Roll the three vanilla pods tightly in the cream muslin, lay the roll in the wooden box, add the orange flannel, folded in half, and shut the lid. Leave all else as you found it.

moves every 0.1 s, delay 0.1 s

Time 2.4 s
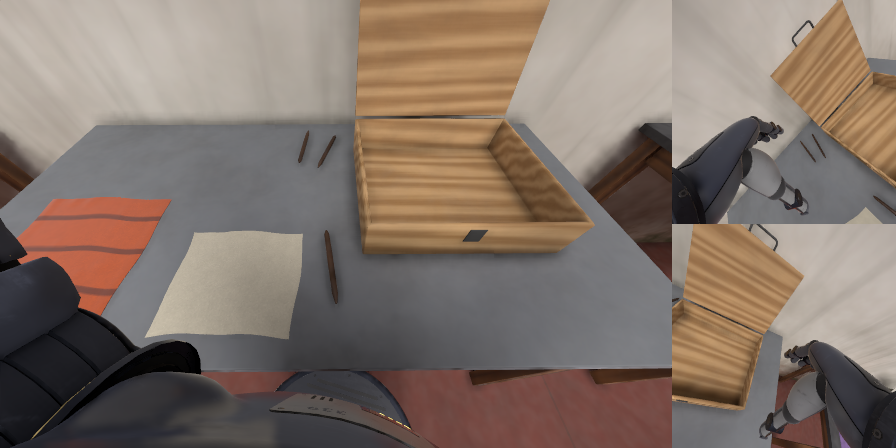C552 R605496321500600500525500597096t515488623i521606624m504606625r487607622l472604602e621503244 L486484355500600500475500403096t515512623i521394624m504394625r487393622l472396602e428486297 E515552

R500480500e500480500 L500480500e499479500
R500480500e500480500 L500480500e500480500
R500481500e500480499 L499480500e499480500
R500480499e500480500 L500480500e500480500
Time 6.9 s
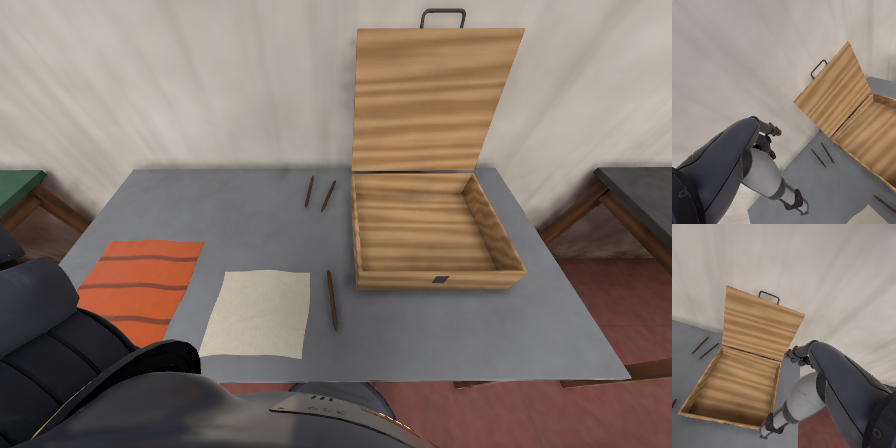C552 R589506329470595502517503598096t515488623i521606624m504606625r487607622l472604602e625510248 L486486355500600500475500403072t515512623i516395624m506456575r490460566l478461560e427487297 E515552

R470509508499497523500e507520509
R469507506498497525500e508523507
R469505503497498528500e508524507
R470501500495499530500e508526507
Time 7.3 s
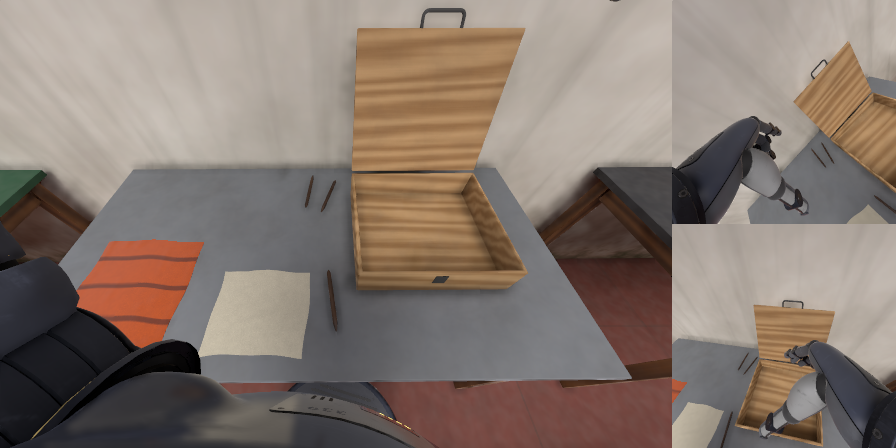C552 R574509332438578498511510599096t515488623i521606624m504606625r487607622l472604602e628519252 L486485355500600500475500403072t515512623i516395624m506456575r490460566l478461560e427487297 E515552

R473498498493499532500e508527505
R476494496491499534500e508528503
R480491494489499535500e508530501
R486488493486500536500e507532501
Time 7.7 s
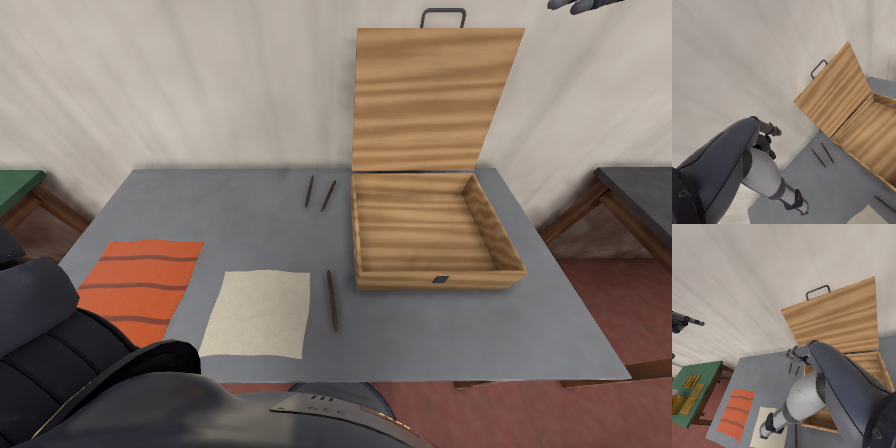C552 R562506331411545491502523597096t515488623i521606624m504606625r487607622l472604602e632531254 L486485355500600500475500403072t515512623i516395624m506456575r490460566l478461560e427487297 E515552

R493485493484500538500e507532497
R500483493482499539500e506530495
R507482493480499539500e506531492
R514483493478498539500e505531490 Le500499500
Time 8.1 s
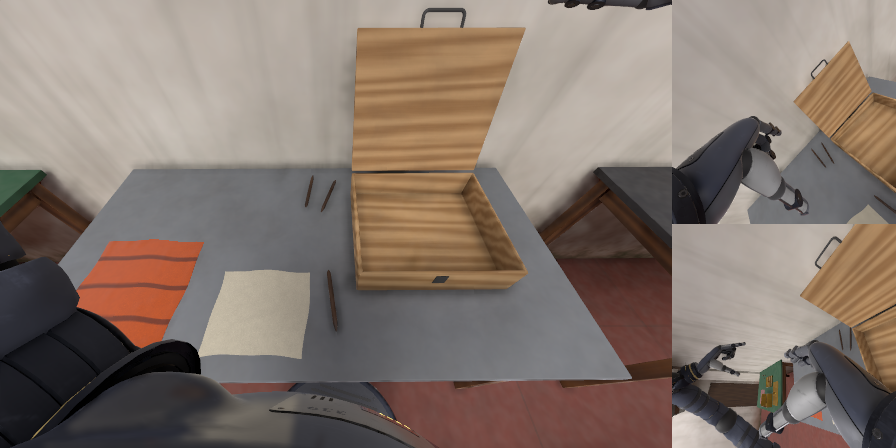C552 R558497327402486487482542589096t515488623i521606624m504606625r487607622l472604602e635544253 L486485355500600500475500403072t515512623i516395624m506456575r490460566l478461560e427487297 E515552

R521485495476497539500e504530488
R526488497475496539500e503529487
R530492499474496539500e503528483
R534497501473495538500e502527482
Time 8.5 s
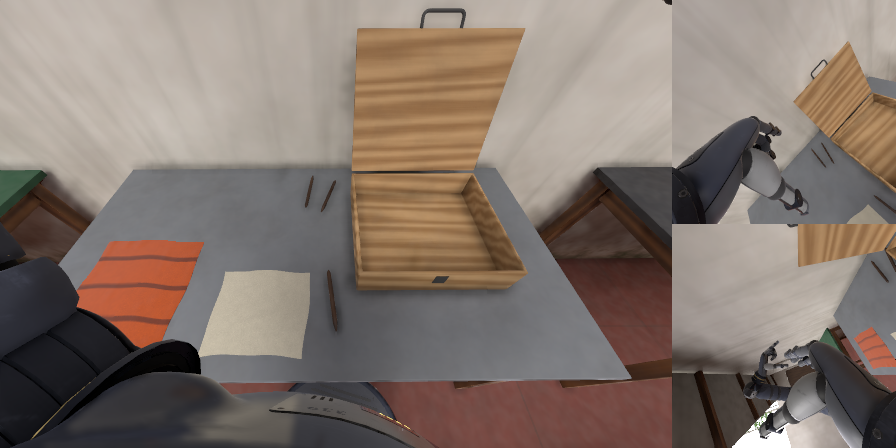C552 R568488326428430500450552569096t515488623i521606624m504606625r487607622l472604602e637558247 L486486355500600500475500403072t515512623i516395624m506456575r490460566l478461560e427487297 E515552

R536502502473494538500e501524481
R536508503473494538500e501521478
R535514504473493537500e501518476
R533519504473493537500e500516476
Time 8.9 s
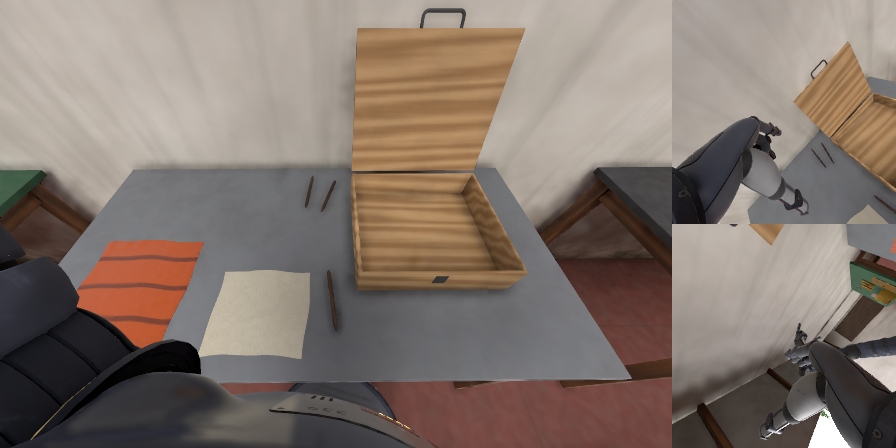C552 R588489328483409537415533541096t515488623i521606624m504606625r487607622l472604602e638568238 L486485355500600500475500403072t515512623i516395624m506456575r490460566l478461560e427487297 E515552

R530524504473493537500
R526529504474493536500
R522533504474493535500
R519537504474494534500
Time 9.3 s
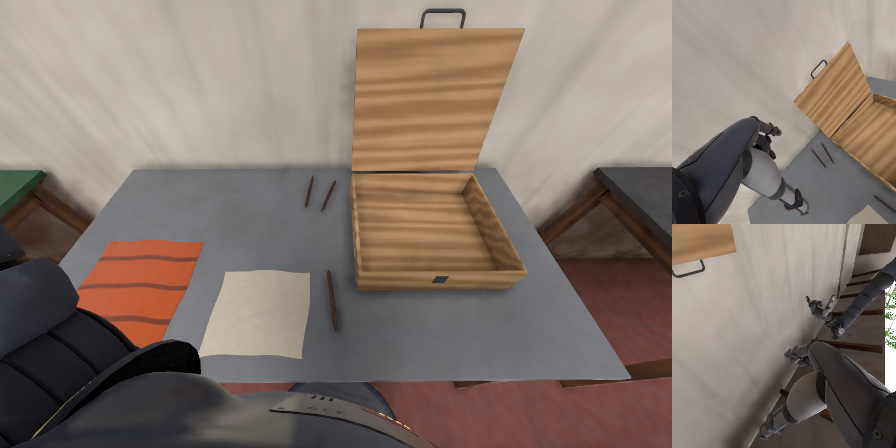C552 R603502332523435572403494524096t515488623i521606624m504606625r487607622l472604602e638574227 L486486355500600500475500403072t515512623i516395624m506456575r490460566l478461560e427487297 E515552

R517541503474496533500
R516545503474498532500
R515549502473501531500
R514553500472503529500
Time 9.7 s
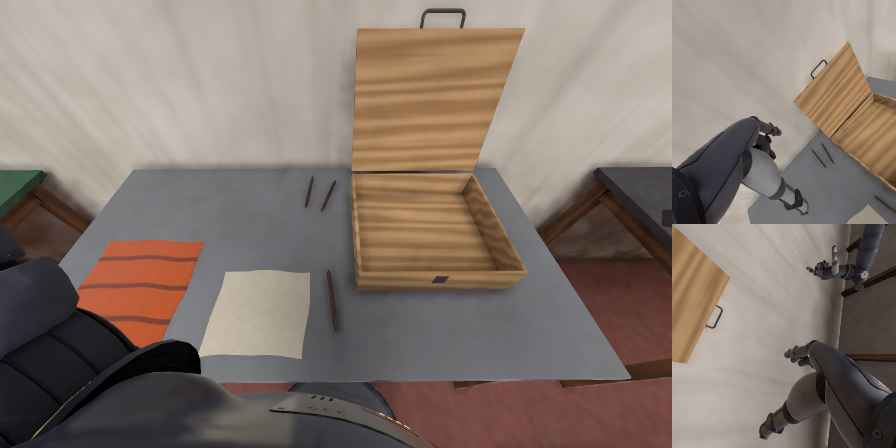C552 R611523334539486591415457530096t515488623i521606624m504606625r487607622l472604602e637575217 L486486355500600500475500403072t515512623i516395624m506456575r490460566l478461560e427487297 E515552

R512556497472504527500e499496484
R510557494472504525500e499496486
R507557490472505523500e500493487
R504556485472505520500e500490487
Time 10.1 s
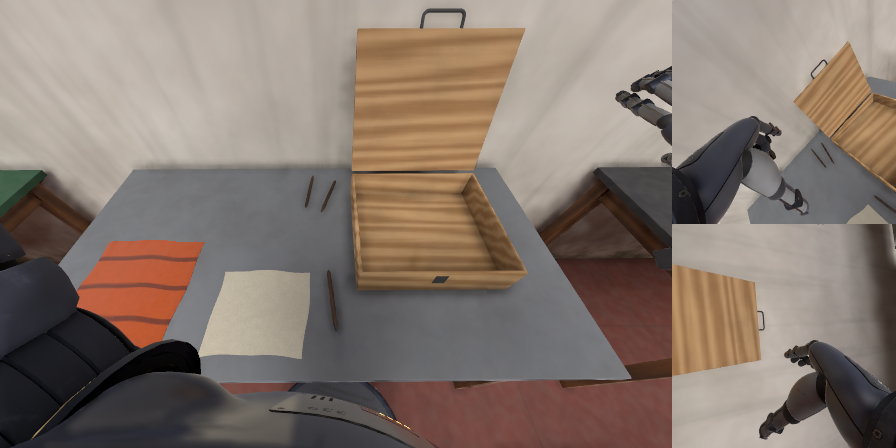C552 R616551332539541582438445556096t515488623i521606624m504606625r487607622l472604602e637573210 L486485355500600500475500403072t515512623i516395624m506456575r490460566l478461560e427487297 E515552

R500552481472504518500
R496548478473504517500
R494543476474503515500e500491495
R492537475476502513500e501487494
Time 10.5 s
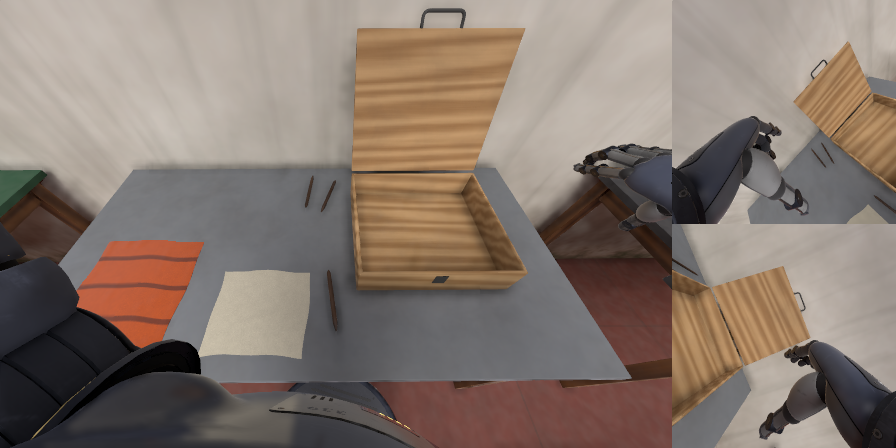C552 R615575322526580554456460580096t515488623i521606624m504606625r487607622l472604602e637571205 L486485355500600500475500403072t515512623i516395624m506456575r490460566l478461560e427487297 E515552

R490532475478502512500e501489496
R489527476480502511500e501492498
R490521477482501509500e501491498
R490517478484500508500e501491498
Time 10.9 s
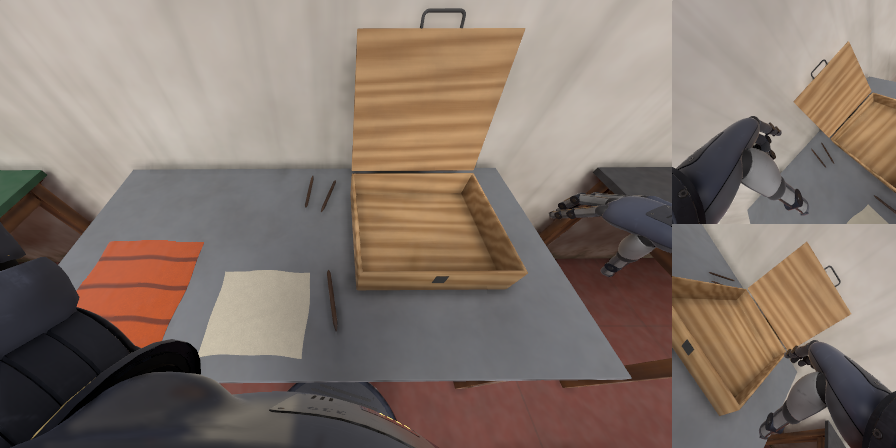C552 R610590310512596525464481591096t515488623i521606624m504606625r487607622l472604602e637567203 L486486355500600500475500403072t515512623i516395624m506456575r490460566l478461560e427487297 E515552

R491514481487500506500e501492497
R492511484489500505500
R493507487491500504500
R495505490493500503500
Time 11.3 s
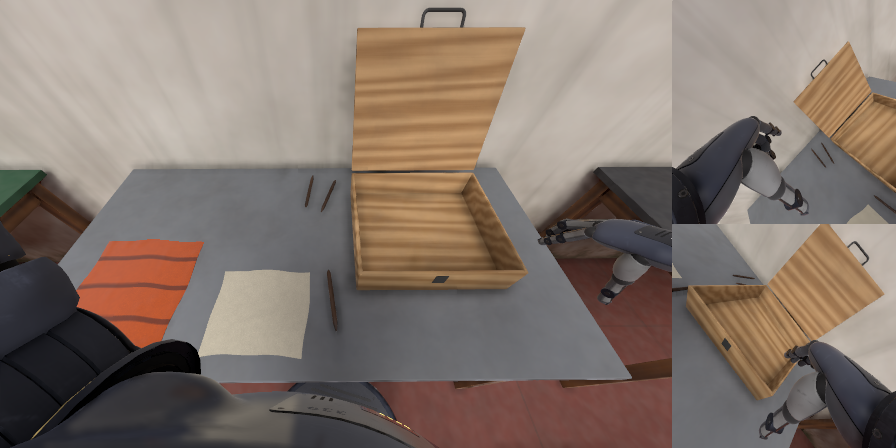C552 R606595301503600506465496594096t515488623i521606624m504606625r487607622l472604602e637564201 L486485355500600500475500403072t515512623i516395624m506456575r490460566l478461560e427487297 E515552

R497503494495500502500
hold
hold
R500500500
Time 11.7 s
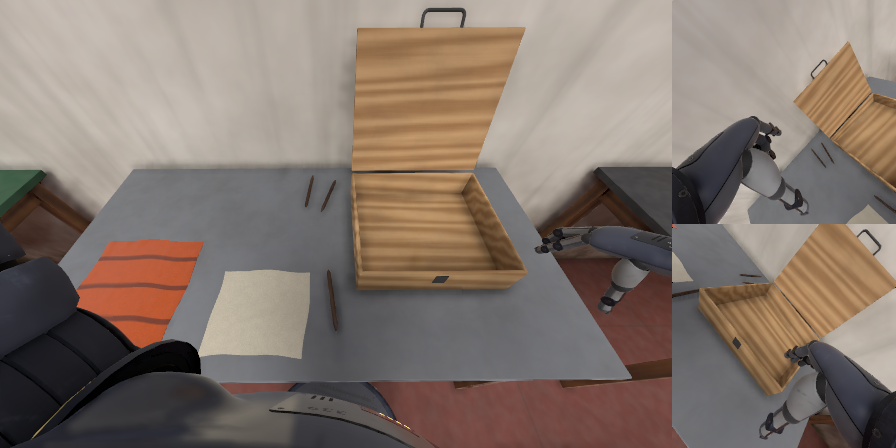C552 R605597298500600500465500594096t515488623i521606624m504606625r487607622l472604602e637563202 L486485355500600500475500403072t515512623i516395624m506456575r490460566l478461560e427487297 E515552

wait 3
Ri501500500r500492501l500499501
Ri502500500m501500500r500462496l502480507
Rm502500500r502437471l505448499
Ri502500500r502445450l507437472
Rr502471450l505457453
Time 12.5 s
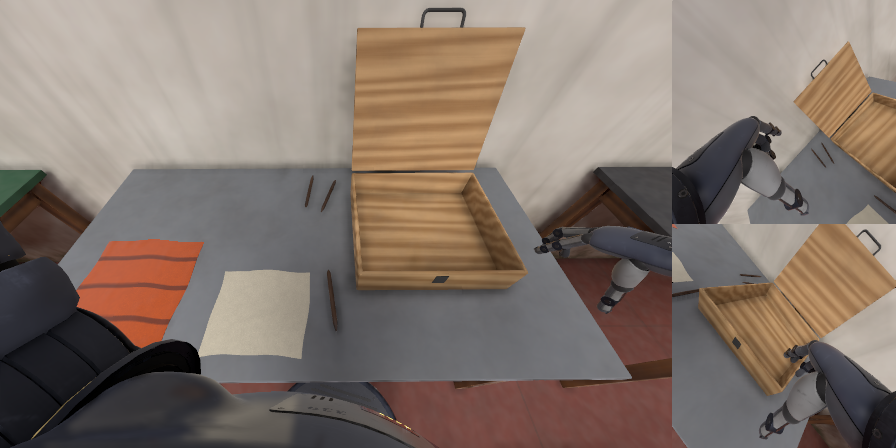C552 R605597298500600500465500594096t515488623i523605624m505606625r487569617l473582609e637563202 L486485355500600500475500403072t515512623i516395624m506456575r490460566l478461560e427487297 E515552

Rr501494474l502484460
Rl500499483
Rr501500498l501500497
Rt500508501i500489501m500492500r500501496l501501497 L498507502500502500500t500492501i499508501
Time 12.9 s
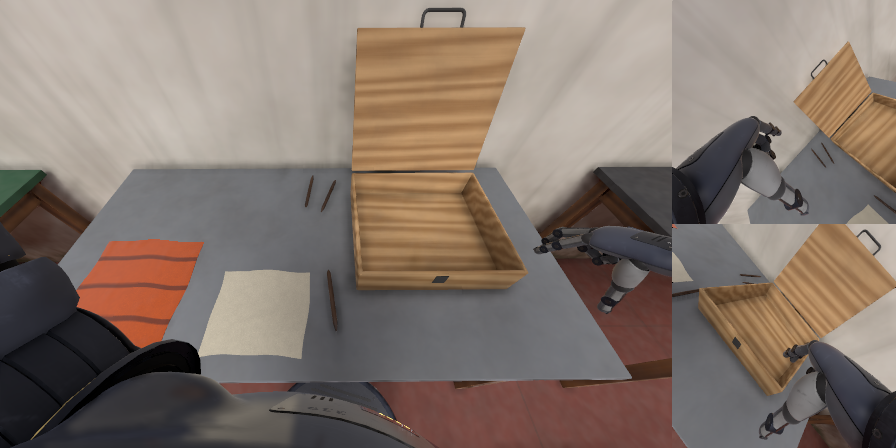C552 R605597298500600500465500594096t515488623i524605624m506606625r490540570l478538563e637563202 L486485355500600500475500403072t515512623i516395624m506456575r490460566l478461560e427487297 E515552

Rt500512501i500485501m500488500 L494521505501505501500t500488501i499511501
Rt500512501i500486500m500488500 L490535508502508501500t500488501i500512501
R499500500t500512500i500489500m500488500l500500499 L486547511502511501500t500489498i500513492
Rt500513500i500488500m500488500 L484553513502513502500t500489492i500513487e462529508
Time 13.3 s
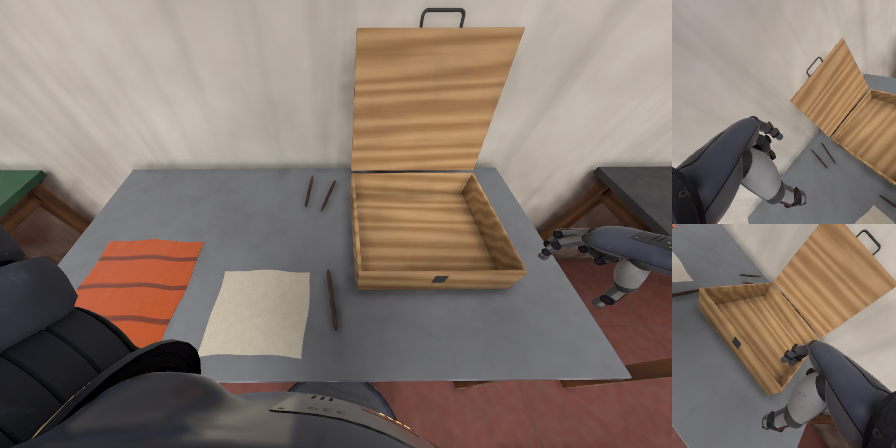C552 R605597298500600500465500594080t515499624i524591625m506596625r490540566l479539560e637563202 L483494357499600502468501405056t515501624i515405625m506456575r490460566l478461560e419492299 E515552

Rt500513500i500487500m500488500 L485555513503513502500t500486483i501513483e464530506
Rt500512500i500489500m500488500 L486555511503513502500i501510489e468533506
Rt500510500i500495500m500490500 L486555512502513502500t501489489i502510495e471534504
Rt500503500i500497500m500495500 L486555513502513501500t501489496i501509499e474534503
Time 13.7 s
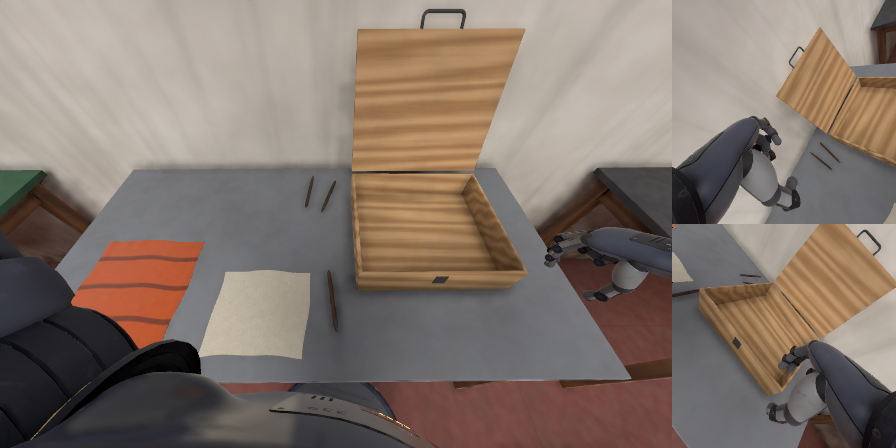C552 R605597298500600500465500594051t515513624i524577625m506581625r490540566l479539560e637564201 L477519363496600506450504414031t516486610i516423609m506456575r490460566l478461560e404506302 E515552

Rt500502500i500499500m501496500 L485555513503513501500i500505500e476533501
Ri500498500m500499500 L485555512503513502500t500499499i500502499m500500499e479532499
Rt500507499i500496499m500496499r500500499l500500498 L485554511502513502500t500496498i501507497m500500497r500499498l501499498e482531499
Rt500502500i500499500m500499500r500499500l500500499 L486554512503513502500t500501500i500501500m500501500r500499500l501500500e484529498
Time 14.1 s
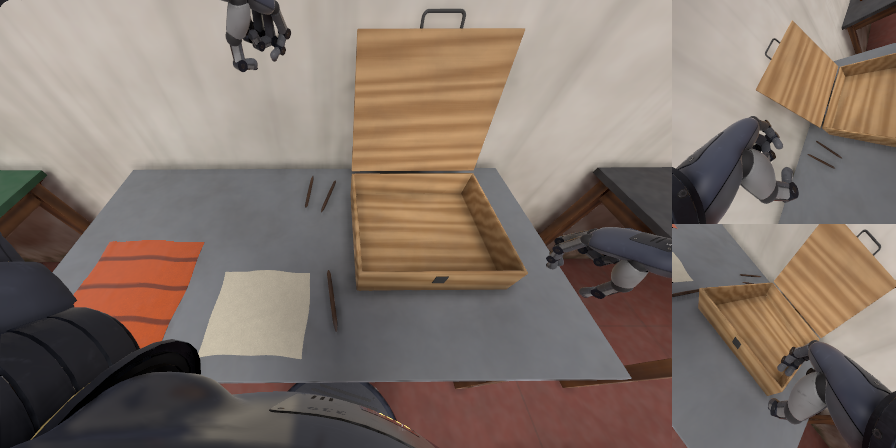C552 R605597298500600500465500594042t515517624i524574625m506575625r490540566l479539560e637564201 L470543369495599511433505426017t517476606i517431608m506456575r490460566l478461560e393520303 E515552

Ri500501500 L486555513503513502500t501498501m500500501e486527497
Rr500500501l500500501 L485555512502513502500t500497500i500503500m500500501r500500499l500500499e489527498
Rm500501500 L485555512503513502500t500499500i500499500r500501500l500500501e491525498
L485555513503513501500i500499500l500500501e493521498
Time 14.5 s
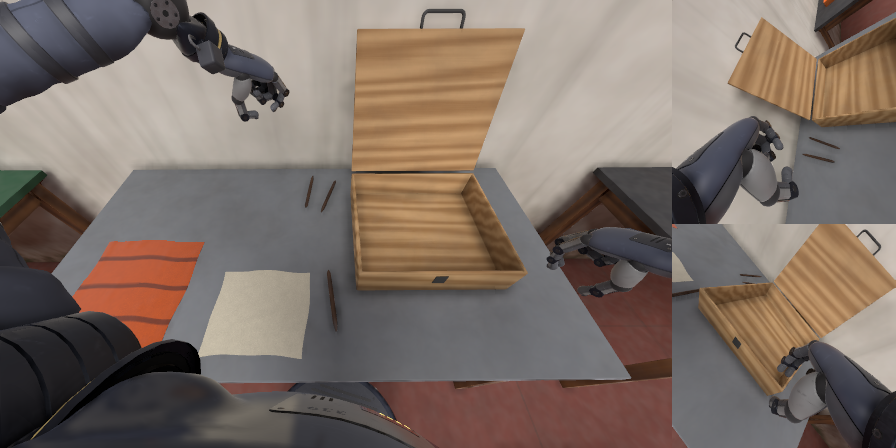C552 R605597298500600500465500594038t515520624i524573625m506574625r490540566l478539559e637564202 L465565374495599515421505439016t517475606i517432607m506457574r490459566l479461560e387533302 E515552

L485555512503513501500r500500501l500500501e496518500
L485555512503513502500
L485555513503513502500
L485555513503514502500
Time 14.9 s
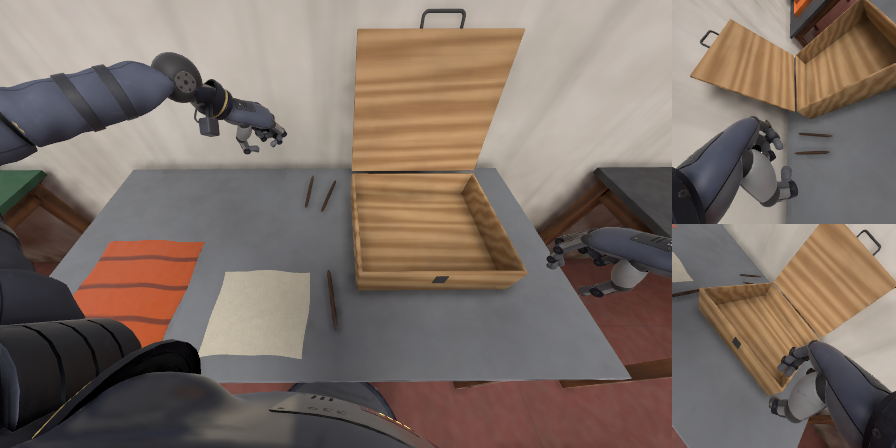C552 R605597298500600500465500594039t515520624i524574625m506574625r490540566l478539560e637564202 L457593380496598521409505459015t517474606i517432607m506456574r490460566l479461560e385542302 E515552

L485554512503514502500
L485554512503513502500
L485555512503513502500e511521512
L486555512504513502500e514523514
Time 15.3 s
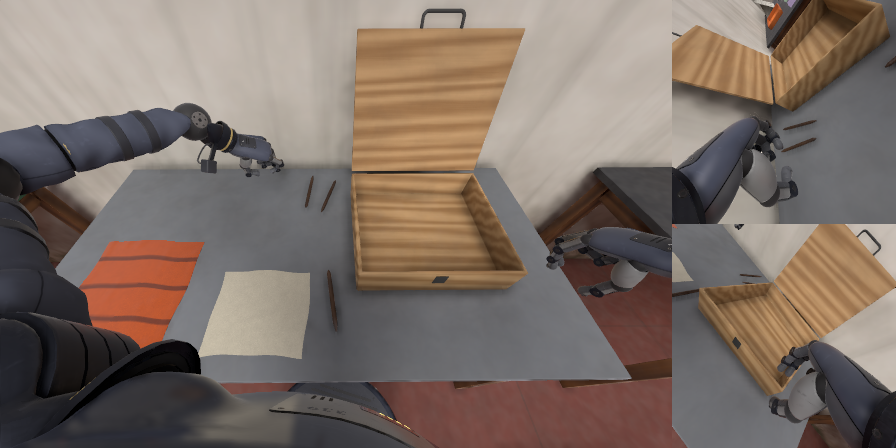C552 R605597298500600500465500594039t515520624i524574625m506574625r490540566l478539560e637564201 L450617386498597525402503478015t517474606i517432607m506456574r490460566l479461560e388552306 E515552

L486554513504513502500
L487547511503512502500
L490535508502509502500
L494521504502505501500
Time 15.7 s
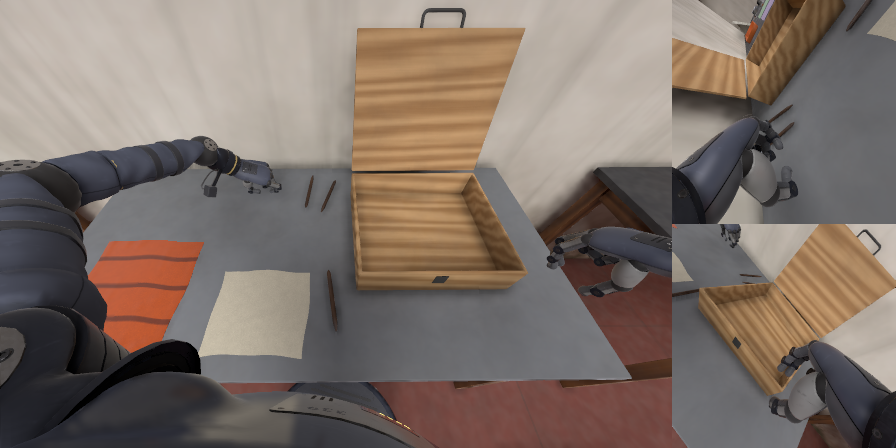C552 R605597298500600500465500594039t515520624i524574625m506574625r490540566l478539560e637564201 L444641391500596529400501498015t517474606i517432607m506456574r490460566l479461560e395563312 E515552

hold
hold
L500499500
hold
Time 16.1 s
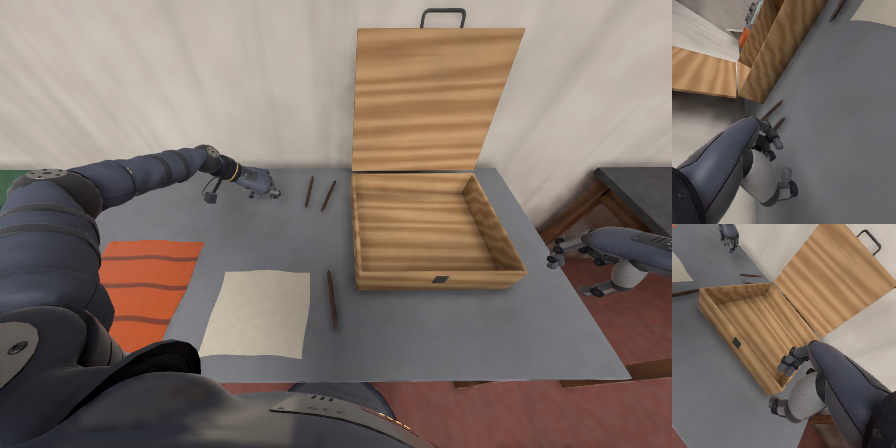C552 R605597298500600500465500594039t515520624i524574625m506574625r490540566l478539560e637563202 L443646392501595531400500502015t517474606i517432607m506456574r490460566l479461560e397567313 E515552

B501500495
B505500482
L502500500 B510500464
R502501500 B514499449
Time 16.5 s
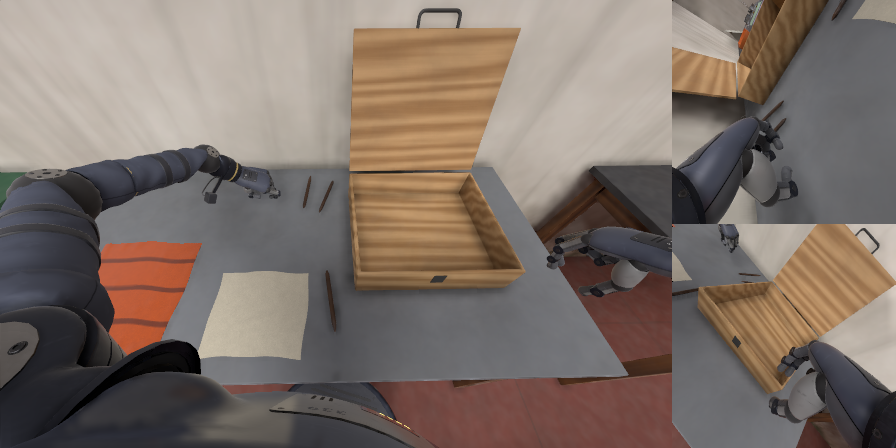C552 R605597298500600500465500594039t515520624i524574625m506574625r490540566l478539560e638563202 L443646393501595531400500502015t517474606i517432607m506456574r490460566l479461560e397567314 E515552

R503502500500500501500 L503500502 B516499442
R502501500 L502500501 B516499443
B514499452
L499499499500501500500 B510500466
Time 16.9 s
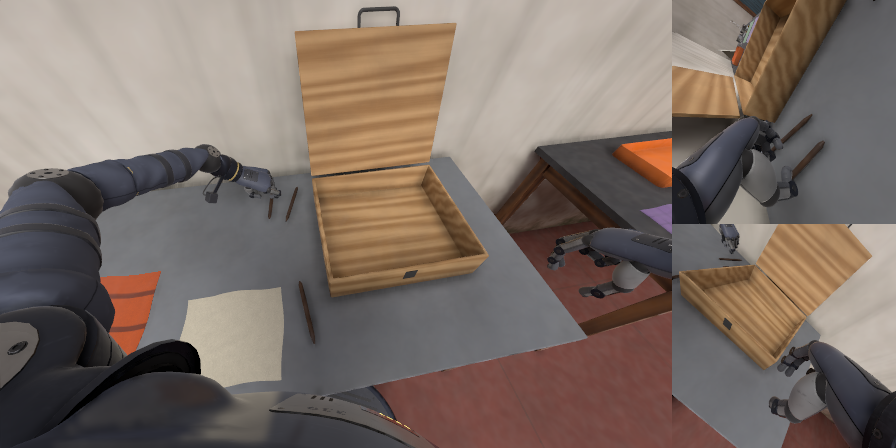C552 R605597298500600500465500594039t515520624i524574625m506574625r490540566l478539560e636564199 L443646393501595531400500502015t517474606i517432607m506456574r490460566l479461560e399567316 E515552

L498499499 B505500484
R498499500 L497499498500500500500
R498499500
hold
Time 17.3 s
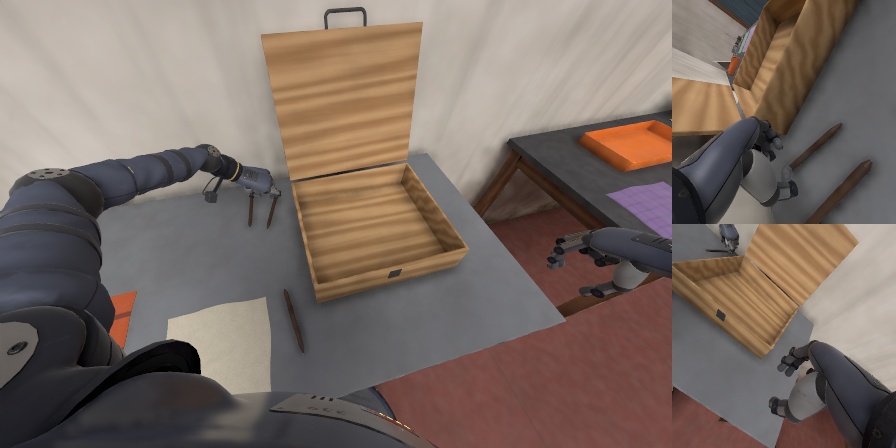C552 R605597298499600500465500594039t515520624i524574625m506574625r490540566l478539560e637564201 L443646392501595531400500503015t517474606i517432607m506456574r490460566l479461560e397567313 E515552

hold
hold
L504511501t499505500i499495500
L507522501
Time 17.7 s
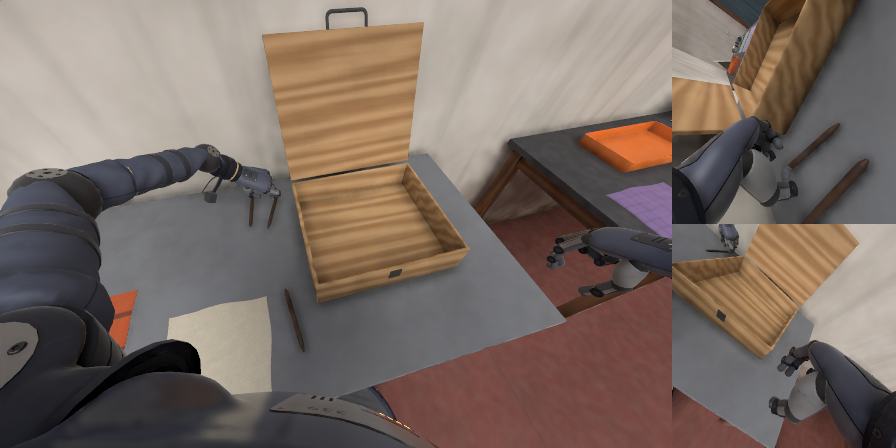C552 R605597298500600500465500594039t515520624i524574625m506574625r490540566l478539560e637564201 L443646392501595531400500503015t517474606i517432607m506456574r490460566l479461560e397567313 E515552

L508528502t500505500
L507528502t500502500
L505523501
L502515500
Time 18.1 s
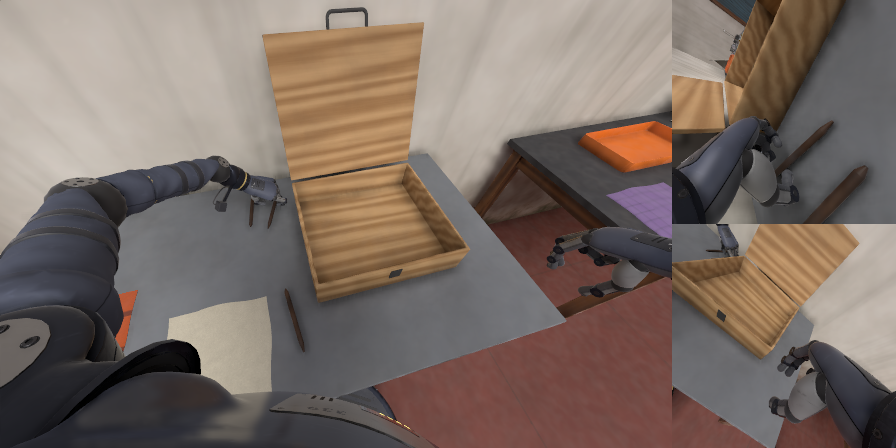C552 R605597298500600500465500594039t515520624i524574625m506574625r490540566l478539560e637564201 L446657393501595530400500503023t516480606i516427607m506456574r490460566l479461560e403574316 E515552

L500507500
hold
hold
hold
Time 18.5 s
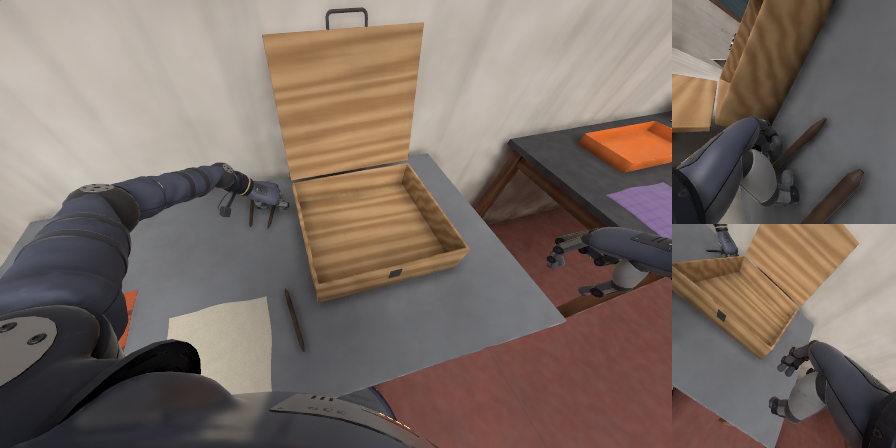C552 R605597298500600500465500594039t515520624i524574625m506574625r490540566l478539560e637564201 L447661393501595531400500503023t516480606i517427607m506456574r490460566l479461560e405577316 E515552

hold
hold
L499501500
Li500500501
L500501500
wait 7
Lt501495500i501505500
hold
hold
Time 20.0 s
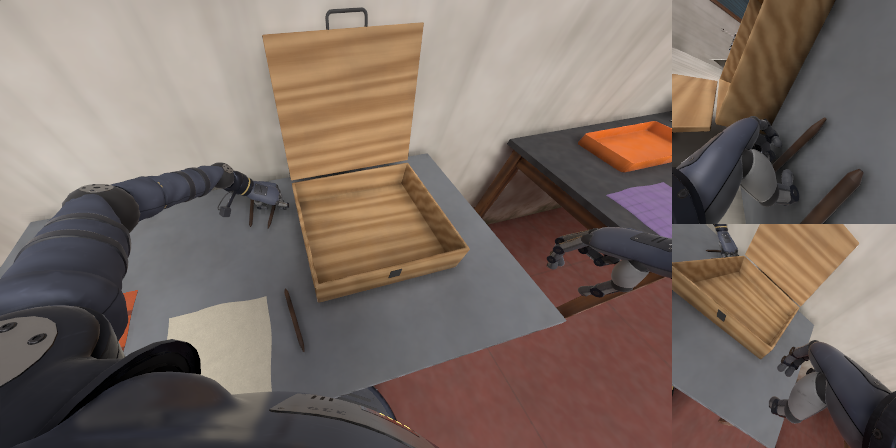C552 R605597298500600500465500594039t515520624i524574625m506574625r490540566l478539560e637564202 L447661393501595531400500503020t517478606i517429608m506456574r490460566l479461560e405577316 E515552

Lt500498500i500505500
Lt500498500i500505500
hold
Lt500497500i500504500
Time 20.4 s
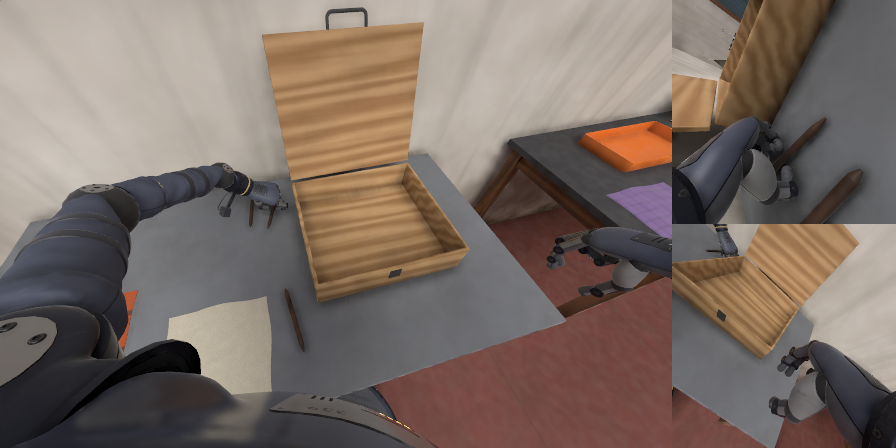C552 R605597298500600500465500594039t515520624i524574625m506574625r490540566l478539560e637564202 L447661393501595531400500503013t517474606i517434607m506456574r490460566l479461560e405577316 E515552

Lt500497500i500504501m500500501
Lt500497500i500504501
Lt500497500i500504501
Lt501497500i501505500
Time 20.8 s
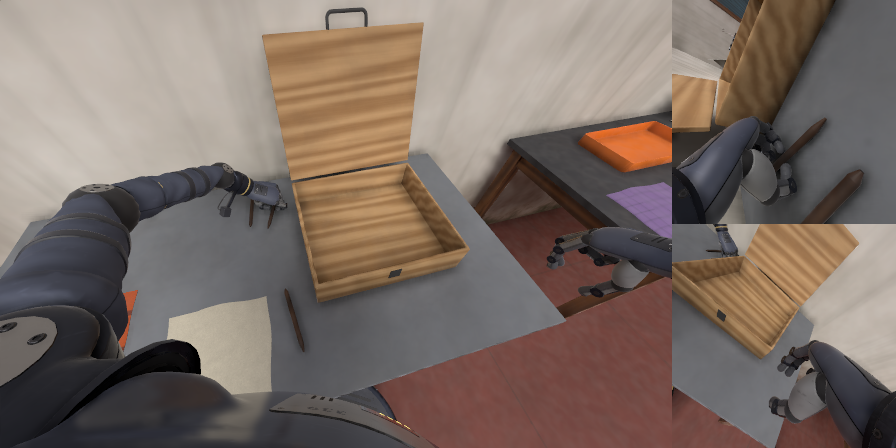C552 R605597298500600500465500594039t515520624i524574625m506574625r490540566l478539560e637564202 L447661393501595531400500503008t517470606i518438608m506457574r490460566l479461560e405577316 E515552

Lt501497500i501505500
Lt500497500i500505500
Lt500497500i500502501
Lt500500499i500501499m500500499
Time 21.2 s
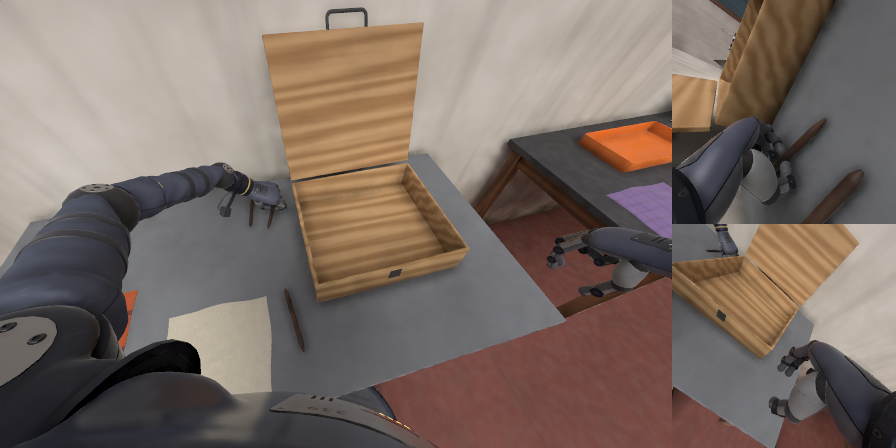C552 R605597298500600500465500594039t515520624i524574625m506574625r490540566l478539560e637564202 L447661393501595531400500503003t518468606i519443607m506457575r490460566l479461560e405577316 E515552

Lt501497498i501503498m500500497r500500498l500500498
Lt501495497i501505497r500500497l501500497
Lm500500497
Lt500495498i501506498m500500497r500500497l501499497
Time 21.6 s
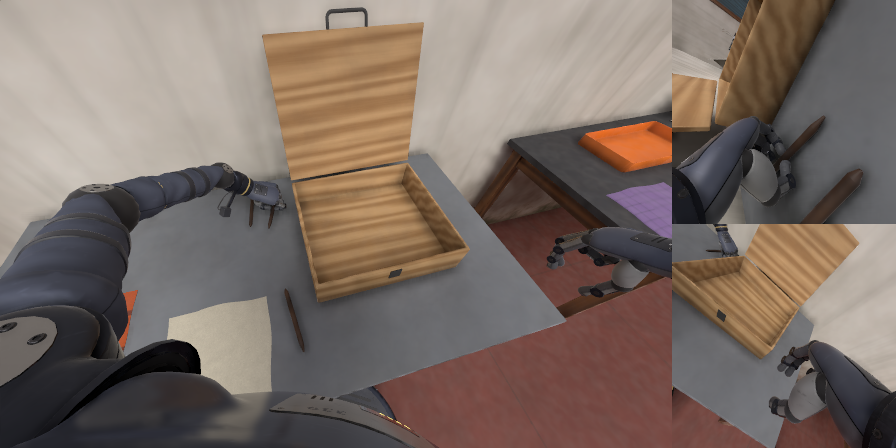C552 R605597298500600500465500594039t515520624i524574625m506574625r490540566l478539560e637564201 L447661393501595531400500503002t518466606i519443607m506457572r490460564l479461558e405577316 E515552

Lm500500497r500500497
Lm500500497l500500498
Lm500500497r500500497l500500498
hold
L500498500m500500497r500499497l500499498
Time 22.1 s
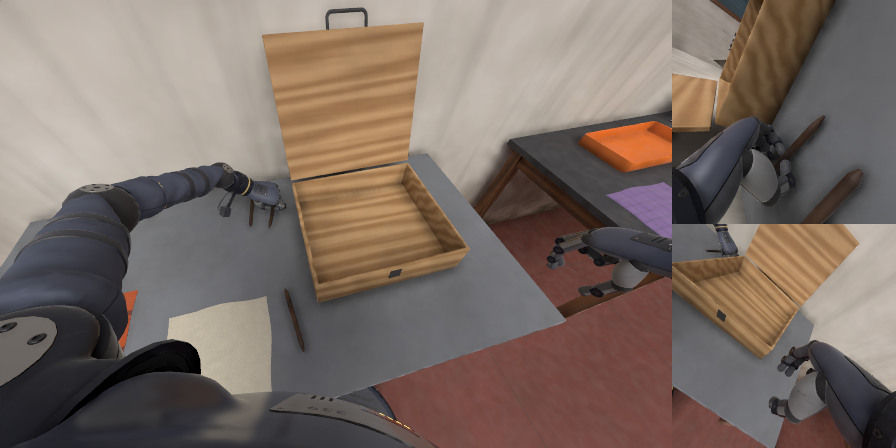C552 R605597298500600500465500594039t515520624i524574625m506574625r490540566l478539560e637564202 L447661393501595531400500503001t518466606i519443607m507456568r490460560l479460555e405577316 E515552

L500492500
L500480500t500496498m500500497l500499498
L501467497t499498499i500504498m500499498r499499499
L502467493500495500500t499499499i500503498m500499500r499498500
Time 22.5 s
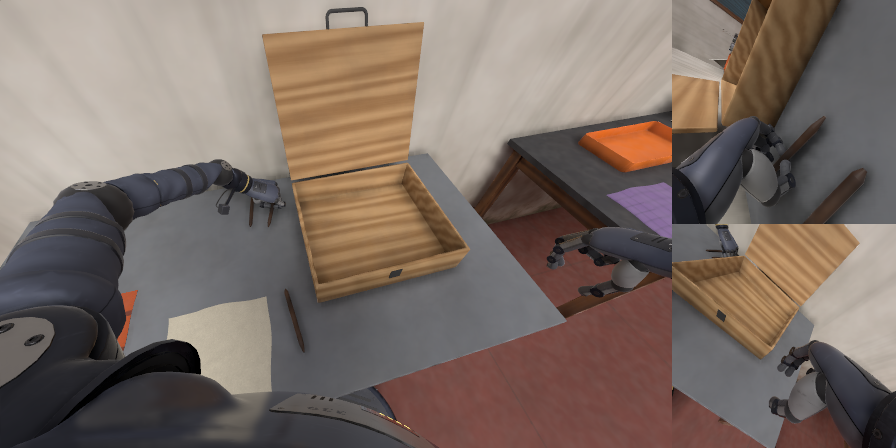C552 R605597298500600500465500594039t515520624i524574625m506574625r490540566l478539560e637564201 L447657393501595531400500503001t518466606i519443608m507456565r490459558l479459553e402574315 E515552

L504478488500485500500m500500502r500499501l500500501
L505490484500480500500t500499499e480476488
L505496483500479500500m500500502
L505499483500480500500t500498499i501505498
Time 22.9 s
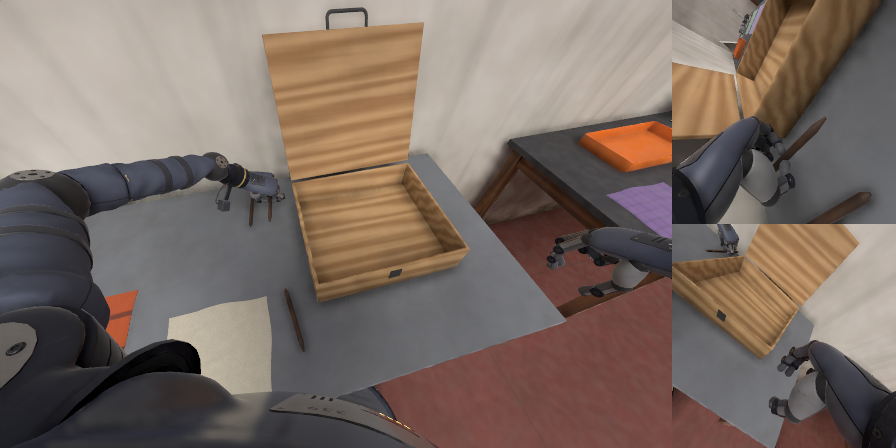C552 R605597298500600500465500594039t515520624i524574625m506574625r490540566l478539560e637564202 L447647389496595531401499488002t518466606i518443608m507456565r490458558l478459552e393564311 E515552

L505500486500484499500t500497498i501505497m500499499r500500499
L503500490500488499500t500496498i501506497m500499498r499499498l500500499
L502500491499490500500m500500497
L503500491499491500500m500500498l500499498
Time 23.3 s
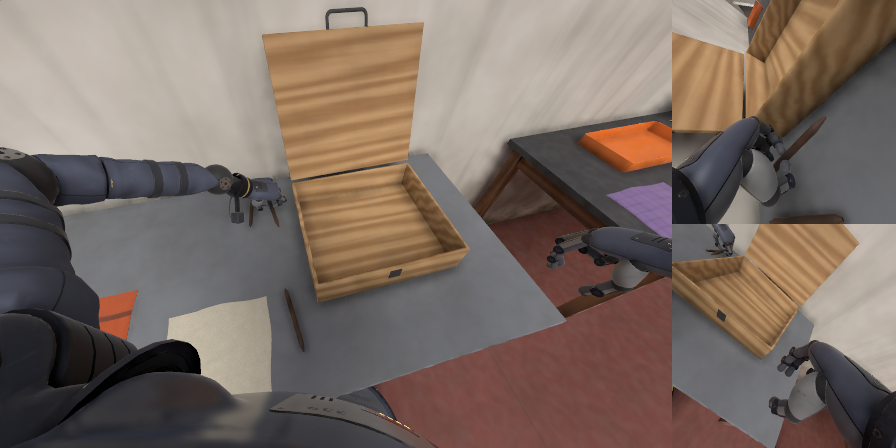C552 R605597298500600500465500594039t515520624i524574625m506574625r490540566l478539560e637564202 L449647382487595529408500460002t518466606i518443608m507455565r490458558l478459553e392555310 E515552

L504501491499491500500
L504501488499487500500t500498499i501505498
L504500484500481500500t500499499i501503498m500500501l501501501
L503499482501477500500i501504498m500500502r500501501l501501502
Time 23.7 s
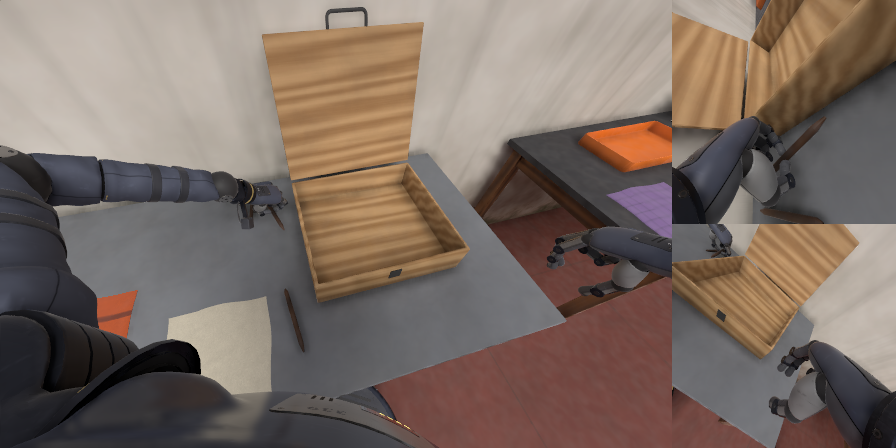C552 R605597298500600500465500594039t515520624i524574625m506574625r490540566l478539560e637564201 L451647377483595525416499446002t518466606i518443608m507455563r489457556l478458551e390555309 E515552

L504499481501475500500t500498499
L506500480501474500500i501505498
L507500479500474500500t500497498i501506497m500500499r500499499l500500499
L507500479500474500500t500496498l500499499
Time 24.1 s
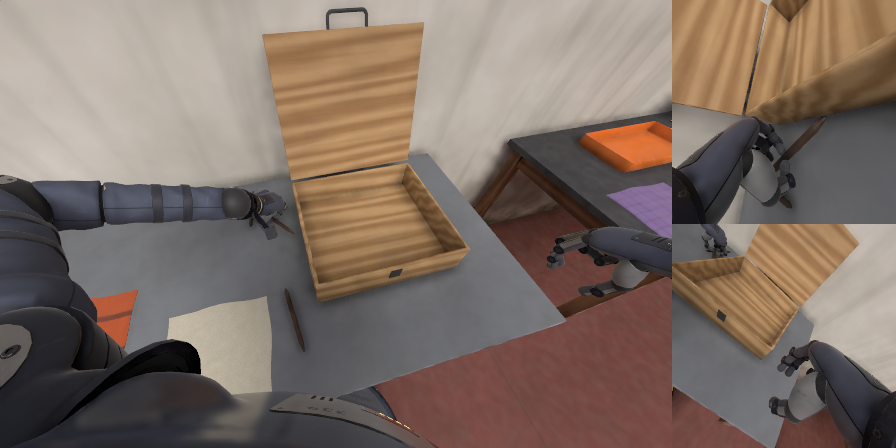C552 R605597298500600500465500594039t515520624i524574625m506574625r490540566l478539560e637564202 L453647368475595518441500419002t518466606i519443608m507455565r490458558l478459553e388563305 E515552

L506500479500474501500t500495498i501507496m500500498
L505501478500474501500
L506501478500475500500r500500499l500500499
L506501480499476500500
